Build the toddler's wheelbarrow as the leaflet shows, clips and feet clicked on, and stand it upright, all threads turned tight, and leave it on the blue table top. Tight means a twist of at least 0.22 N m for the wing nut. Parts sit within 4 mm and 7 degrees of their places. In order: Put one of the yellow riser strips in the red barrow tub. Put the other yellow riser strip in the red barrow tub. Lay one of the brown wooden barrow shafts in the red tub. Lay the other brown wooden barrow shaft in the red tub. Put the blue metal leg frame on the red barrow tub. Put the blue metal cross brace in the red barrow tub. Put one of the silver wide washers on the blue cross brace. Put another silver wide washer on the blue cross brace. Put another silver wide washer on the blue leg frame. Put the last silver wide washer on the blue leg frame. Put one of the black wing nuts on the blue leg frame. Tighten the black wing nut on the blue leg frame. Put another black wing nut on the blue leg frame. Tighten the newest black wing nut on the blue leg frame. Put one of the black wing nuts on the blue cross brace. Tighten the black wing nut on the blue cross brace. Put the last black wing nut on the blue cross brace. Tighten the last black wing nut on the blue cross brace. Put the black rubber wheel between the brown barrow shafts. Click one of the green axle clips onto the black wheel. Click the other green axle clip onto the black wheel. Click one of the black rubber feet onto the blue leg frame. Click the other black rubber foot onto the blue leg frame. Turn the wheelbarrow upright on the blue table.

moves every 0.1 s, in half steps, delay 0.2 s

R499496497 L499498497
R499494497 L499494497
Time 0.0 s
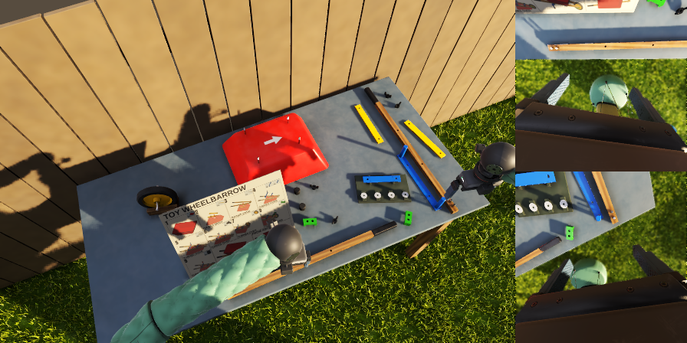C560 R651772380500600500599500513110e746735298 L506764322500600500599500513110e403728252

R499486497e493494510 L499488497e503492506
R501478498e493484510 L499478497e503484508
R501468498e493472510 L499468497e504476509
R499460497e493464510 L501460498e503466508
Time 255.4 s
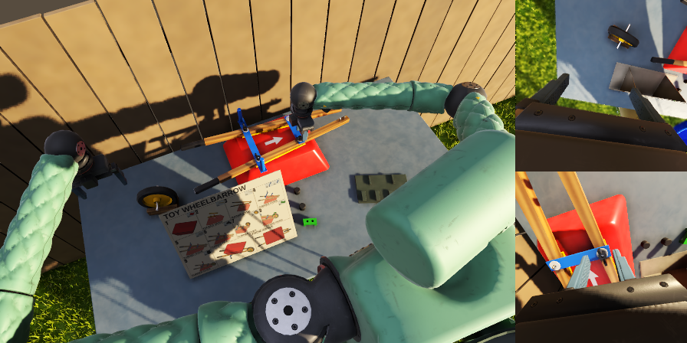C560 R526784453500600500541500409042e651727438 L376729371500600500594500535110e377676244

R501496498500382500500
R501496498500384500500
R504498497500386500500
R503496499500384500500
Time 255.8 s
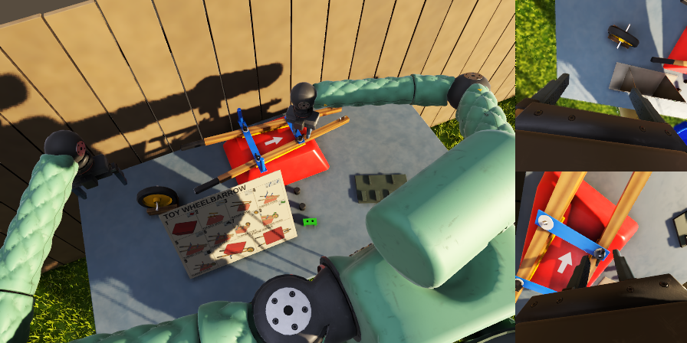C560 R525784453500600500596500471042e651720441 L376728371500600500594500535110e377676244

R503498499500382500500
R501496498500384500500
R502498496500384500500
R503496499500392500500
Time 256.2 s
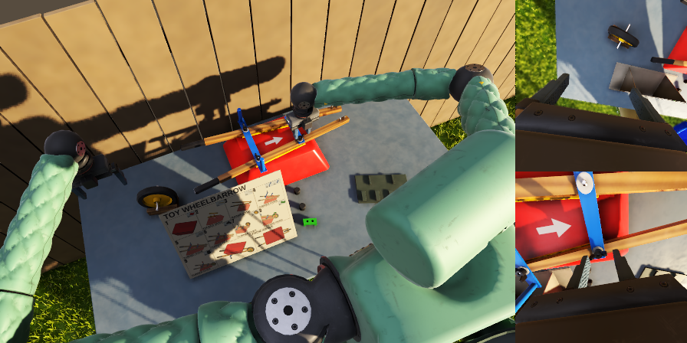C560 R526784453500600500585500552042e651713443 L376729371500600500594500535110e377676244

R503498499500430500500
R503496499500474500500
hold
hold
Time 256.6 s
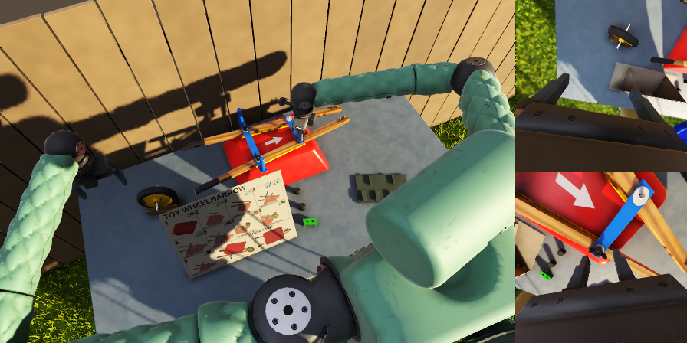C560 R526784453500600500530500595042e651709444 L376729371500600500594500535110e377676244

R497514496
R492530494500500500494
R495526493
R501512498500500500464
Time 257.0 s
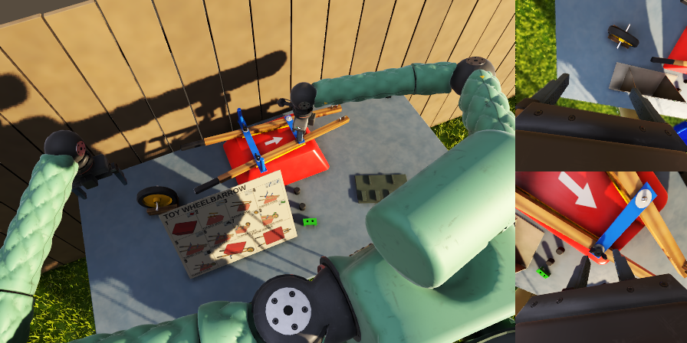C560 R525785453500600500528500596042e650709444 L376728371500600500594500535110e377676244

hold
hold
hold
R504500497500508500500
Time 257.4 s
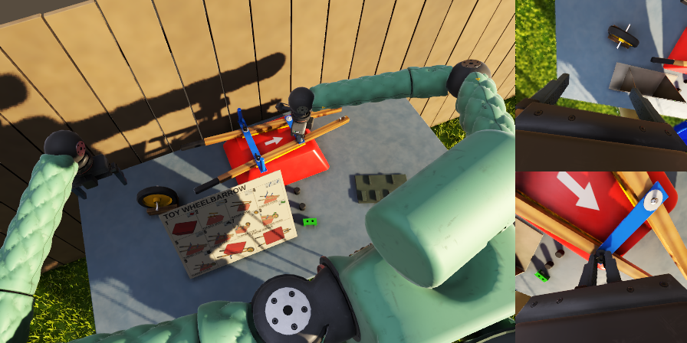C560 R524789453500600500528500596015e649711444 L376729371500600500594500535110e377676244

R504500497500546500500
R504500497500588500500
R504500497500608500500
R504500497500618500500
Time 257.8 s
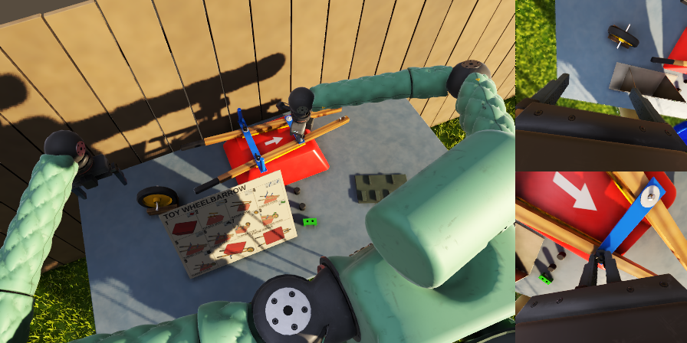C560 R524789453500600500541500591015e649712444 L376729371500600500594500535110e377676244

R504500497500618500500
R502500496500620500500
R502500496500620500500e490546485
R502500496500618500500
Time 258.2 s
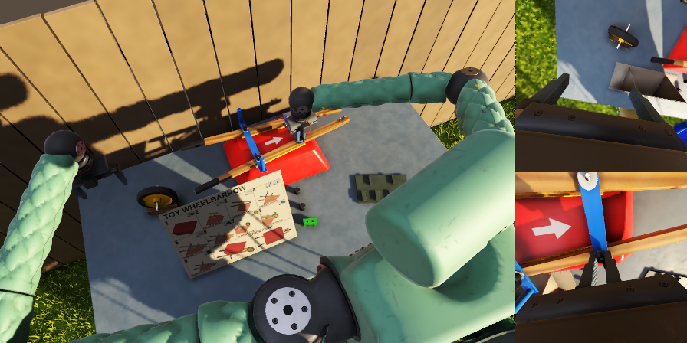C560 R524789453500600500594500534015e650718442 L376729371500600500594500535110e377676244

R502500496500620500500
R502500496500618500500
R502500496500618500500
R499500497500620500500
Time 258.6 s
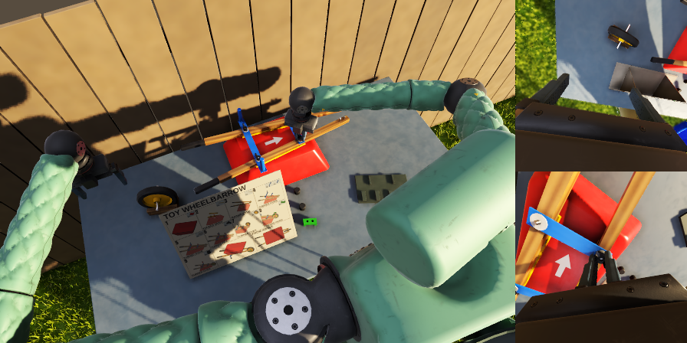C560 R525789453500600500587500450015e650726439 L376728371500600500594500535110e377676244

R499500497500618500500
R499500497500620500500
R499500497500618500500
R501500498500620500500
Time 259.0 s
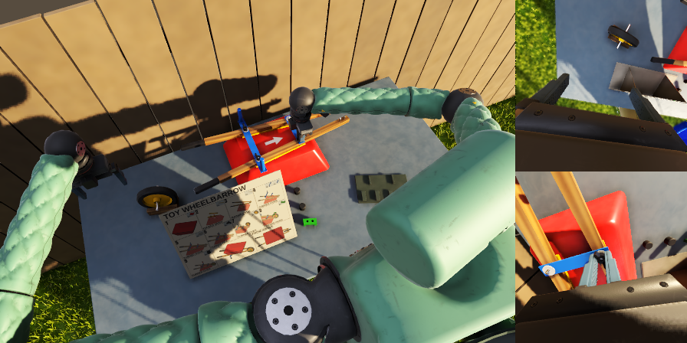C560 R525789453500600500519500402015e650733435 L376728371500600500594500535110e377676244

R500500500500618500500
R500500500500616500500e480552474
R500500500500618500500
R501500498500618500500
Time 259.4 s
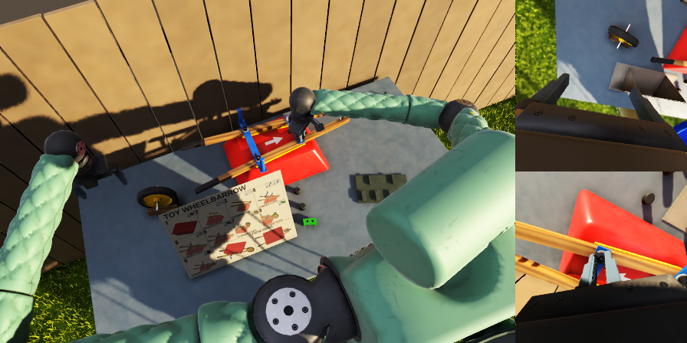C560 R525789452500600500439500421015e649742431 L376729371500600500594500535110e377676244

R501500498500620500500
R501500498500620500500
R501500498500622500500e468558463
R501500498500624500500
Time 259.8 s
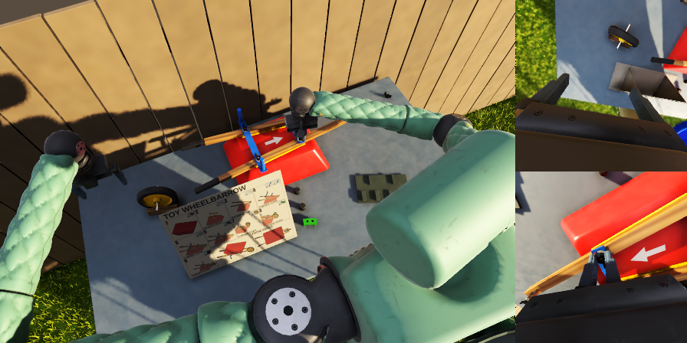C560 R524789453500600500400500495015e647752425 L376729371500600500594500535110e377676244

R501500498500624500500
R501500498500624500500
R501500498500622500500
R502500496500580500500
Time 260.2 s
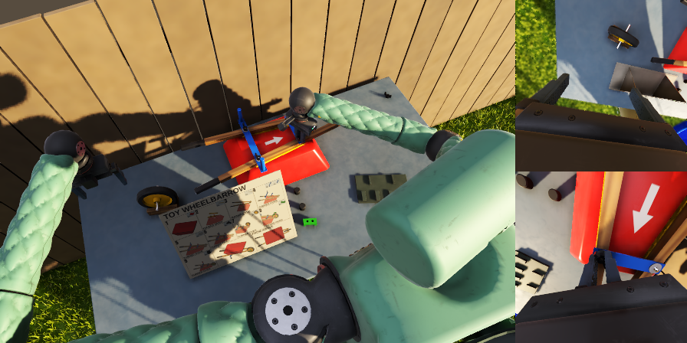C560 R524789453500600500432500574015e642763417 L376728371500600500594500535110e376676244

R502500496500532500527e486508497
hold
hold
hold
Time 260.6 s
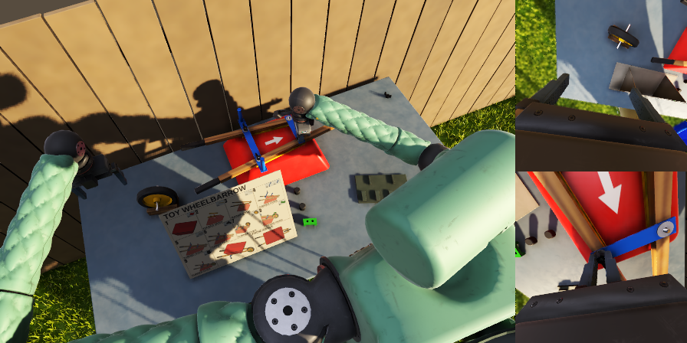C560 R524789453500600500485500599015e638771411 L376729371500600500594500535110e376676244

hold
hold
R503488499500450500500
R503476499500402500500
R504470502500382500500
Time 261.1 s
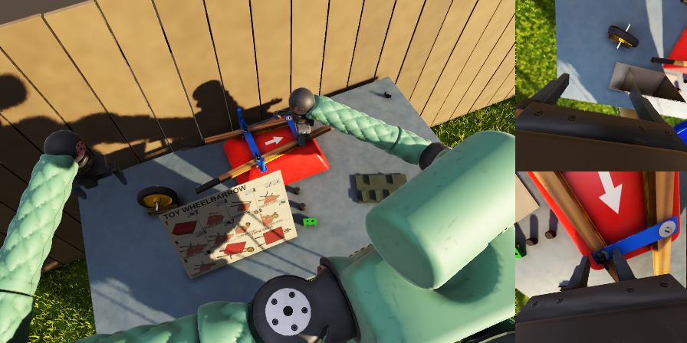C560 R524790452500600500485500599042e638771411 L376728371500600500594500535110e376676244

R503474499499380502500
R503482499499378502500
R504490497500378500500
R502496496500378500500
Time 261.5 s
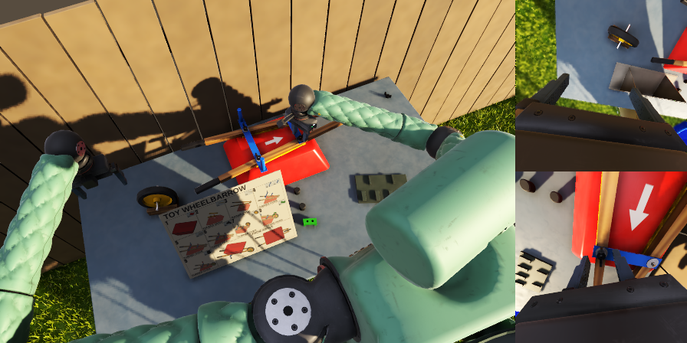C560 R524785453500600500420500560042e644758421 L376729371500600500594500535110e376676244

R503496499499378502500
R503496499499382502500
R503496499500384500500
R501496498500386500500
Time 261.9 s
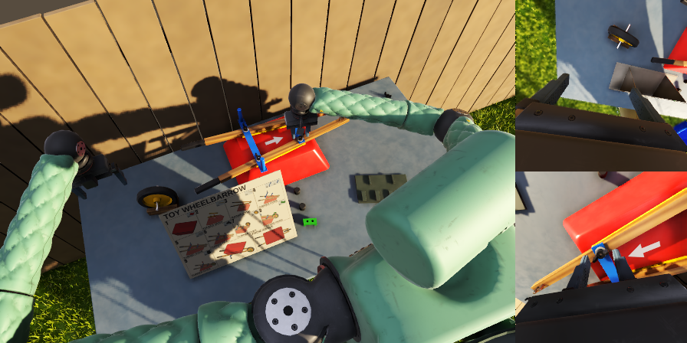C560 R524785452500600500403500475042e648746429 L376729371500600500594500535110e377676244

R501498498500388500500e492468519
R503498499500424500500
R503498499499468502500
R503496499
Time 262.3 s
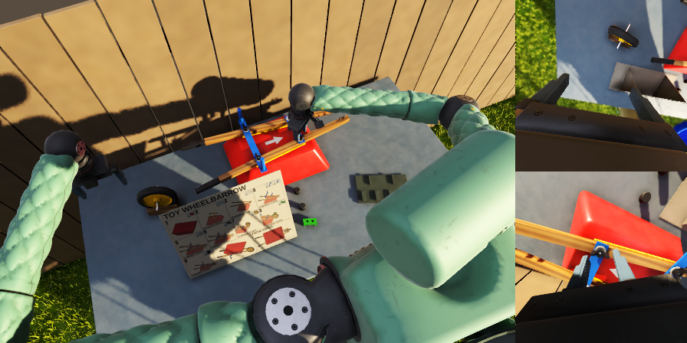C560 R524784453500600500454501411042e649737433 L376728371500600500594500535110e377676244

hold
R503498499
R504512500
R504528500500500500494
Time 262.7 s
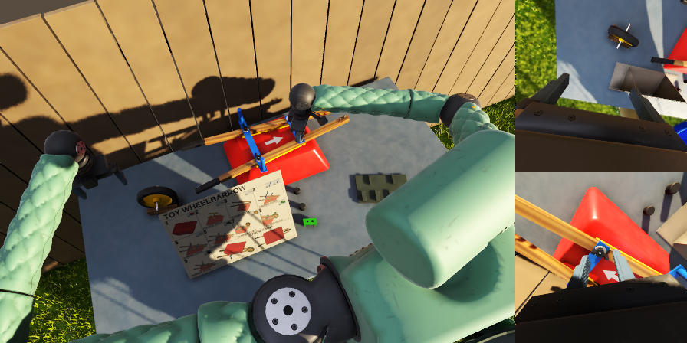C560 R524784453500600500467500406042e650736434 L376728371500600500594500535110e377676244

R504526500
R502512501500500500460
R503502499500500500464
hold
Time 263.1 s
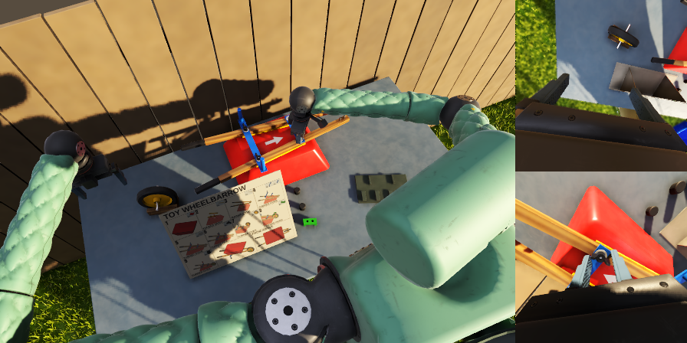C560 R525789453500600500467500406036e650738433 L376729371500600500594500535110e377676244

R501500498
R501500498500502500500
R501500498500534500500
R501500498500572500500
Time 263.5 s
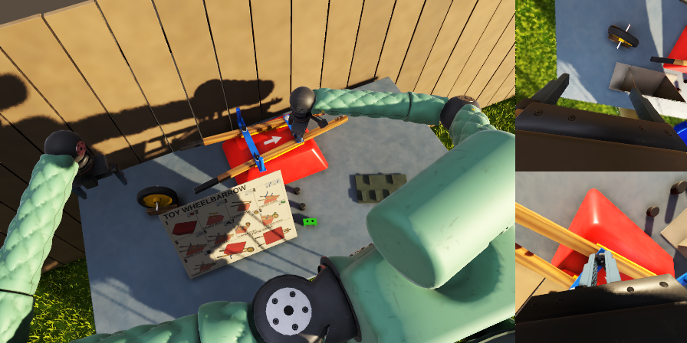C560 R525789453500600499467500406015e650738433 L376728371500600500594500535110e377676244

R501500498500594500500
R502500501501600498500
R504500502501602498500
R504500502501602498500
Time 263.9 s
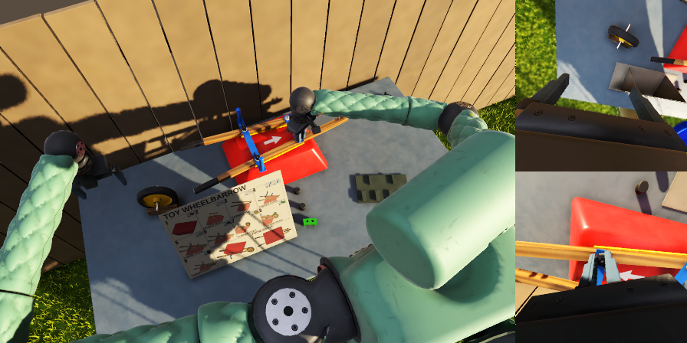C560 R524789452500600499426499433015e649742431 L376729371500600500594500535110e377676244

R504500502501572498500
R506500501501532498500
hold
hold
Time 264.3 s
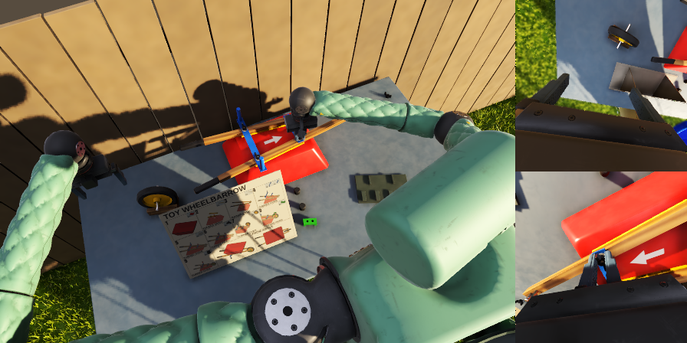C560 R524789452499600499402499483015e648749427 L376729371500600500594500535110e376676244

R508500502501506498519
hold
hold
R503498499
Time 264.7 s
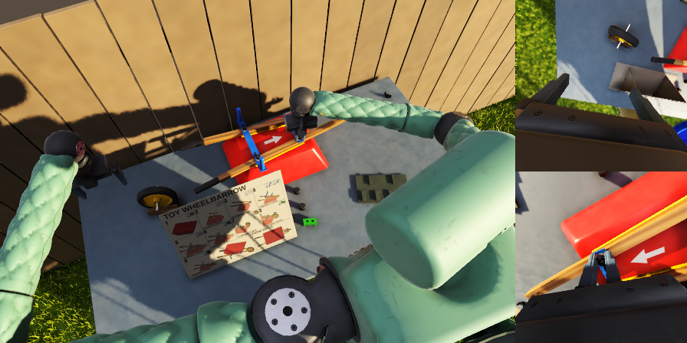C560 R524789453499600499401499484025e648749426 L376729371500600500594500535110e376676244

R501490498
R503474499
R512454507501498498500
R538438527500494500500
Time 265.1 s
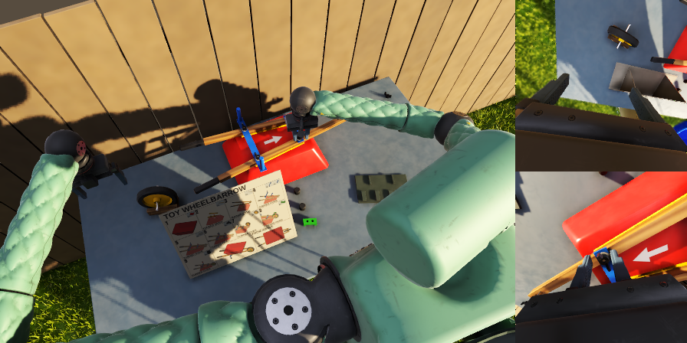C560 R525789453500600499401500486034e648749426 L376728372500600500594500535110e376676244

R568438547500488500500
R592462566500484500500
R603488575500482500500
R609498580500482500500
